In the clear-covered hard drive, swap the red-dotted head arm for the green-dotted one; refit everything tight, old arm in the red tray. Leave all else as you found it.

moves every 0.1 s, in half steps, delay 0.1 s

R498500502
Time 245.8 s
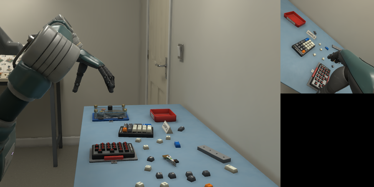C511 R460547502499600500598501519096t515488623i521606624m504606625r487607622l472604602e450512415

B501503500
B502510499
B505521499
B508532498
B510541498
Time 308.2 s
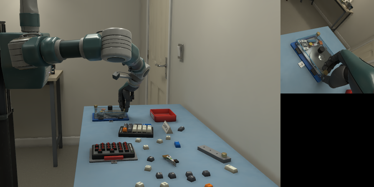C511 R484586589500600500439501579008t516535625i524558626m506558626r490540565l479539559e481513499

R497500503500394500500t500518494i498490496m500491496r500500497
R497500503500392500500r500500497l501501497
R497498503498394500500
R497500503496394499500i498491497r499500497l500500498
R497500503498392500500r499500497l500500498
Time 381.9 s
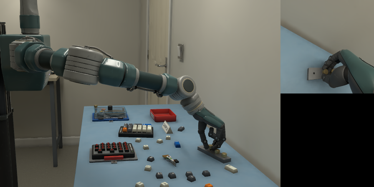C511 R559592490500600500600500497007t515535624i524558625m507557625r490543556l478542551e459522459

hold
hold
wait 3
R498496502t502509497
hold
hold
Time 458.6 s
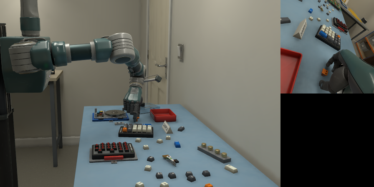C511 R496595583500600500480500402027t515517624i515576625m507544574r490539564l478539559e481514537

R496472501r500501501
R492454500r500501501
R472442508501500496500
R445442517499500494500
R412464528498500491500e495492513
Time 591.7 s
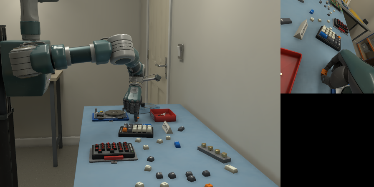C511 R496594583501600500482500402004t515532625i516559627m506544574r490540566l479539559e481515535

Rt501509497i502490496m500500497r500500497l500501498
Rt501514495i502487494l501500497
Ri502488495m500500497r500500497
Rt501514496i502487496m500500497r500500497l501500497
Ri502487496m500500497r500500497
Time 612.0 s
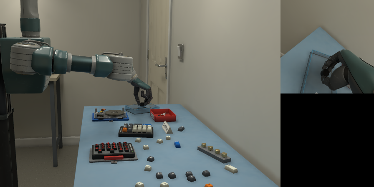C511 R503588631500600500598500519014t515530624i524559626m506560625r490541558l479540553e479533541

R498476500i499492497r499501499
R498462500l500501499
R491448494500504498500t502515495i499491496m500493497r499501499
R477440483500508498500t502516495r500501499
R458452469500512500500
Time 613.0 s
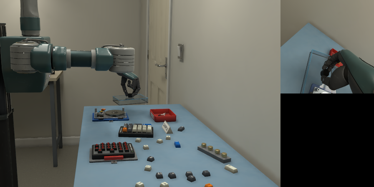C511 R486574616500600501600500503014t515531624i524559625m506560625r490543556l478541551e482524534

R427504442498518502500e497426493
R428502442498518502500e492422498
R434506445498518502500e487436501
R441506451500516502500e489454506
R456514466500512502500e492468510
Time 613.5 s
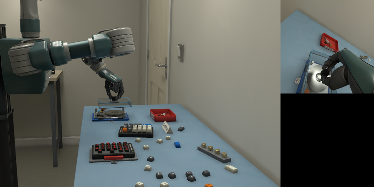C511 R468575601501600500599499487013t515531624i524559625m506560625r490543556l478541551e481508532

R477522485e494482511
R493520496e496492509
hold
hold
hold
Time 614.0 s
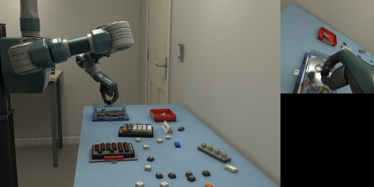C511 R464579598500600500599500483013t515531624i524559625m506560625r490543556l478541551e479503535

hold
R498500502500502500500
R502502502500504500500
R502506500500504500500
R500508500t503516495
R498510502
R498510502
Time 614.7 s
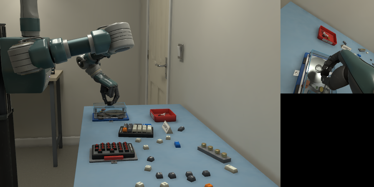C511 R464580598500600500598500481014t515531624i524559625m506560625r490543556l478541551e479504535

R498512500
R498512500
R498512502
R500512502
R498512500
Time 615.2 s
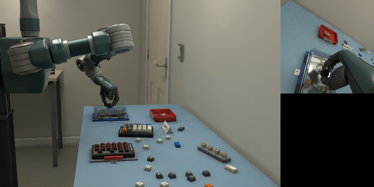C511 R464583598500600500598500481014t515530624i524558625m506559625r490543556l478541551e480506536

R498512500
R496512501
R496508501
R498498502
R496498499
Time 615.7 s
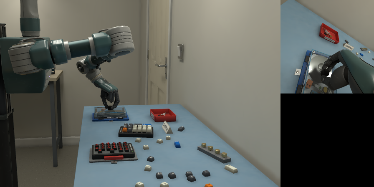C511 R465585598500600500598500481013t515531624i524559625m507560625r490543556l478541551e480507536

hold
R496500501
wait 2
Rt503514496m499493497
Rt501506499i499496499m500497499
Rt500499500i500501500m500501500
Rt500499500i500501500
Rt500498500i500502500m500501500
Rt500498500i500502500m500502500
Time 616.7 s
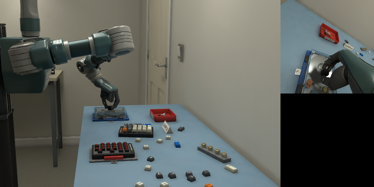C511 R465585598500600500598500481017t515530624i525561626m507562625r490543556l478541551e480507536

Rt500496500i500503500m500504500
Rt500495500i499508499m500508499r500498504l500500503
Rt500497500i499507500m500506500r500499504l500499503
Rt500498500i499505500r500498507l501498506
Rl500499504
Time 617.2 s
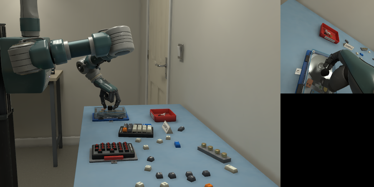C511 R464585598500600500598500481029t515525624i524569625m507569625r490541559l478541553e480508536

R498498500r500500504l500500503
R498494500r500500502l500500502
R501478496r500500502
R506460491r500500502
R525462467498498500500r500500502l501500501
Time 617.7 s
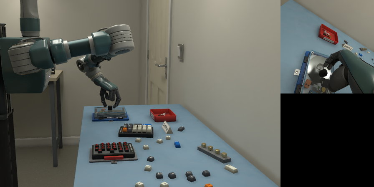C511 R465582597500600500598500481030t515524624i524570625m507570625r490541565l478540558e480506535

R553478435498496500500
R570492411500496500500
R576498402502496500500l500499501
R576500402500496500500
R575500406500496500500
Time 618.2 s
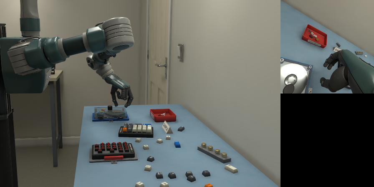C511 R484578574500600500599500484030t515524624i524570625m507570625r490541566l478539560e479501502

R577498408500496500500
R577498406500496498500
R577500406500496498500
R577500406
R579498406498496500500e448510419
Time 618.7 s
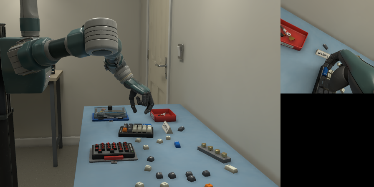C511 R504578550500600501599500488030t515524624i524570625m507570625r490541566l478539560e470503476

R579498406e449510430
R579498406500496498500e454514439
R580498404500496498500e459514451
R578500404500496500500e467514462
R577500406500496500500e475514472
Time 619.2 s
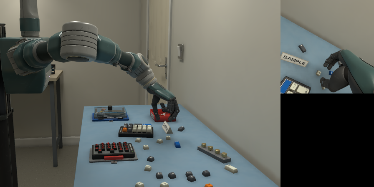C511 R526578524500600500600500491030t515524624i524570625m507570625r490541566l478539560e457506459

R578498404498496498500e484512480
R580498404498496498500
R580498404500496498500
R578498404
R578496404498496498500
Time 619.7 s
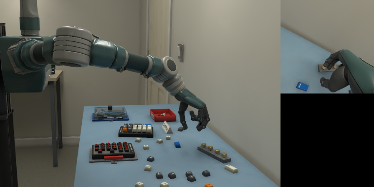C511 R550578494499600501600501495030t515524624i524570625m507570625r490541566l478539560e454510455

R579498406
R569510416498496498500
R555524434
R531534460498498500500
R511538486498498500500
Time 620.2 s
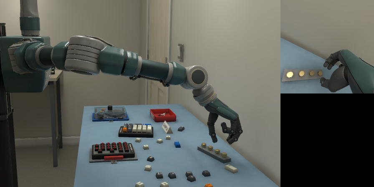C511 R567583474499600500600501498030t515524624i524570625m507570625r490541566l478539560e461517461

R500526502
R495510503
hold
hold
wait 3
R495496505
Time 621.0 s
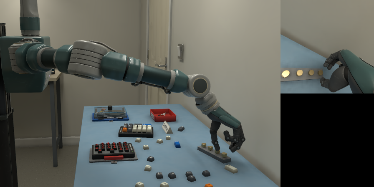C511 R567587474500600500600500499030t515524624i524570625m507570625r490541566l478539560e462519461

hold
hold
R499512506i500499500m500499500
R498526510
R498528510t500505499i500497499m500497499r500500499l501500499
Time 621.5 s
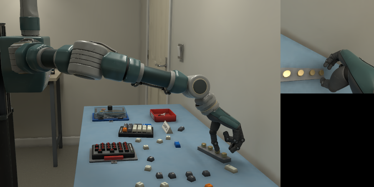C511 R567590475500600500600500499030t515524624i524569625m507569625r490541566l478539560e463520462

R497516505t500501500i500498500m500498500r500499500l501500500
R497506503t500502500i500499500
Rt500506499i499497500m500497499r500500498l500501499
Rt500499500i500501500m499500500r500501500l500501500
Rt500504499i500497499m500497499r500500499l500500499
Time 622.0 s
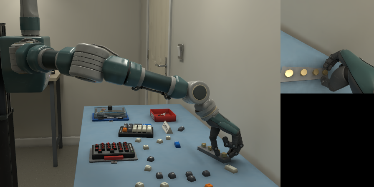C511 R567592476500600500600500499022t515529623i523566625m507566625r490540565l479539559e463521462

R496498501t500499501i501499500m500499501r500500501l500500501
Rt500502501i500497501m500496501
Ri500498501m500496501l500500501
Rt500503500i500496500m500495500
Rt500504500i500494500m500494500
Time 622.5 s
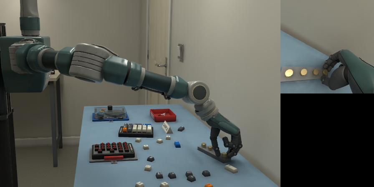C511 R567592476500600500600500499018t515530624i524564626m506562626r490540566l478539560e463521462

Rt500504500m500494500
Rt500504500i500495500m500495500
Rt500499500i500494500
Rt500502499i500498499m500498499
Rt500507498i499497499m500496498r500500499l500500499
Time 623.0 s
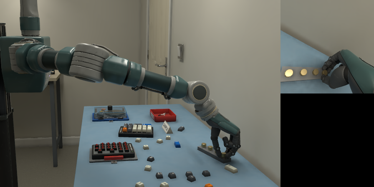C511 R567592476500600500600500499010t515532625i524557626m506556626r490540566l478539560e463521462

Rt501513496i499496497m500495497r500500497l501500497
Rt501510497i499496498m500496498
Rr500500497
Rr500500497l501501498
Ri499495499m499495498l501500498
Rr500500497l500500498
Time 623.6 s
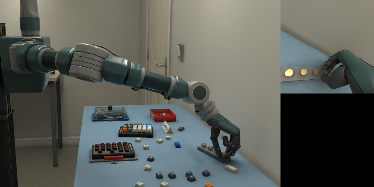C511 R567592476500600500600500499008t515534624i524558625m507556625r490540562l479540556e463521462

Rr500500497l500500498
Rl500500498
Rt500509498r500501497l500501498
Rt500508498m500497499l500501498
hold
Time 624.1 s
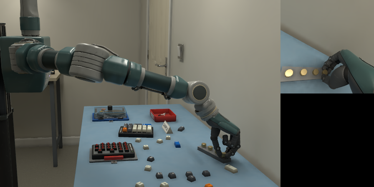C511 R567592476500600500600500499007t516534624i524558626m506555625r490540558l479540553e463521462

hold
Rr499501499l500501499
hold
hold
Rr500502499
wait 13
Rt501508498i498494498
hold
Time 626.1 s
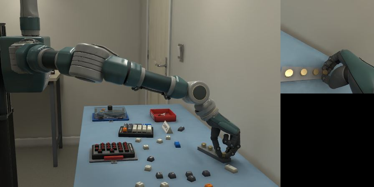C511 R567592476500600500600500499007t515534624i524558626m506556626r490543556l478542551e463521462

hold
R497494503
R497492503
R497488503
R496482501
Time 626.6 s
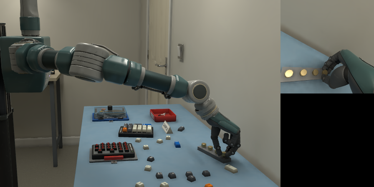C511 R567591476500600500600500499008t515534624i524558626m506555625r490543556l478542551e463520462

R496464501
R493446505
R479432522500496500500e484466486
R460430543e474460478
R436454570500494500500e465468472
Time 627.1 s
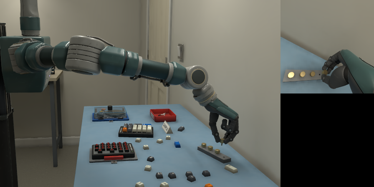C511 R565579478500600500600500500007t515534624i524558626m506555625r490543556l478542551e460515460

R418484589500494500500e465480470
R412500598502494500500t501510497i499493497m500496498e470488475
R411500600502494500500t501511497
R409502599500492502500i499492497
R411498600500492502500
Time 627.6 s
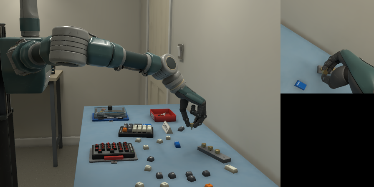C511 R541575505501600500600499507007t515534624i524557625m506555625r490543556l478542551e451509452

R411500600502494502500m500495498
R412500598500494500500e508488510
R412500598500492500500
R412498598500492502500
R412500598500494502500
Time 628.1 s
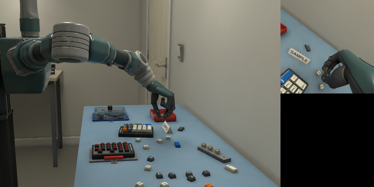C511 R520575529501600500599499512007t515534624i524557625m506555625r490543556l478542551e452507454

R412500596500494500500
R412498596502494500500e544480552
R409498593500494502500e548478563
R400500585500492502500e545482569
R392502575500492502500
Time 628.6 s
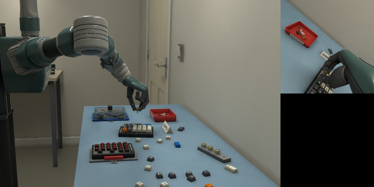C511 R493575556500600500598500519007t515534624i524557625m506555625r490543556l478542551e466502471

R391498569500494500500
R390500567500494500500
R389500569500494500500
R391502569500494502500e535490632
R396502566500494502500
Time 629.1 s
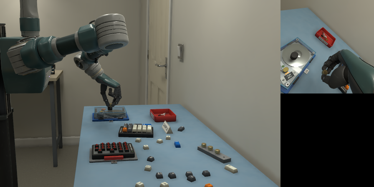C511 R466575573501600500597499524007t515534624i524557625m506555625r490543556l478542551e476499493

R406506558500494500500
R435522537
R468536518500498500500
R491526506t501510497i498494498m500497499
Rt501508498m500498499
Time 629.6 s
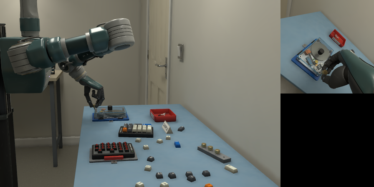C511 R449581584501600500596499527007t515534624i524557625m506555625r490543556l478542551e481503524

hold
R498500502
hold
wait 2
R500502500
hold
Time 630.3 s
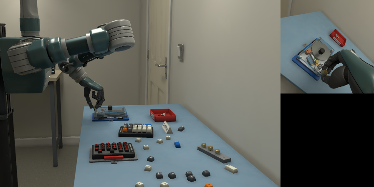C511 R449581584500600500596499527008t515534624i524557625m506555626r490543556l478542551e481503524

hold
hold
R503512507
R508522510
R505520507
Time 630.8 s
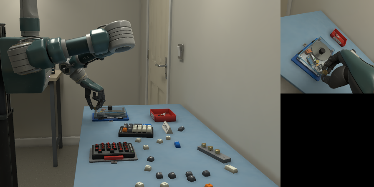C511 R450583584500600500596499527008t515534624i524557625m506555626r490543556l478542551e481503523

R500510502
R498504502
Rt501510497
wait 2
R500498502
R500494502
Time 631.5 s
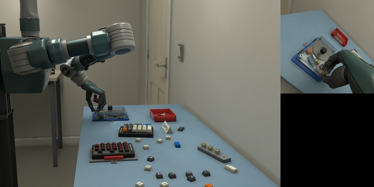C511 R450585584500600500596500527007t515534624i524557625m506555625r490543556l478542551e481505524

hold
Rm500497499
Rt501512496m500496498
Rt501513496i498493498
R498498502t501509497i499495498m500498499
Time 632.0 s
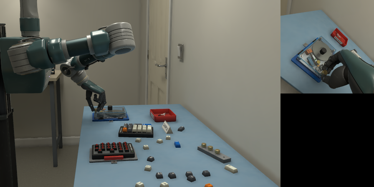C511 R450584585500600500596499527007t515534624i524557625m506555625r490543556l478542551e481505524

R498498502i499494498
R498496502
Rt501508498
R500500502
R500506502
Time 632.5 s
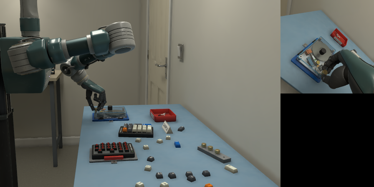C511 R450584585500600500596499527008t515534624i524558626m507556626r490543556l478542551e481505524

R500510502
R498508502
Rt501511497i498494498m500497499
Rt502512497i498493498m500496499
Rt502512496i498493497
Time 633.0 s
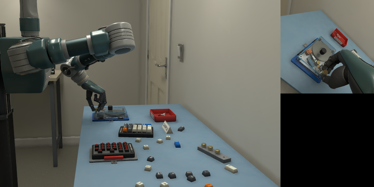C511 R451584585501600501596499527007t515534624i524557625m507555625r490543556l478542551e481505524

hold
R498500500
R498494502
R496494501
Rt501508498i499494499m500498499
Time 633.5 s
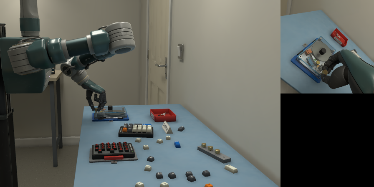C511 R451584585500600500596500527007t516534624i524558625m507555626r490543556l478542551e481505523

R496504501
R496508501i499494498
R498506502
R498502502
hold
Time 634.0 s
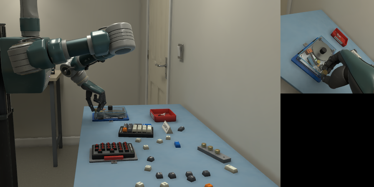C511 R450585584500600500596499527008t516534624i524557625m507555626r490543556l478542551e481505524

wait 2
R498502502500502502500
R495502503500506502500
R495502503498510500500
R497502503498514498500
R497502503500524500500
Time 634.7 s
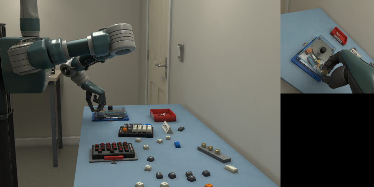C511 R450585584500600500597500523008t515534624i524557625m507556626r490543556l478542551e481506526

R498502502500542500500t502511497i499494498m499496498
R498502502500560500500t502512496e493504552
R499502504500580498500e492522556
R499502504500594498500i498493498e500580539
R499500504500600500500i498494498e500576529
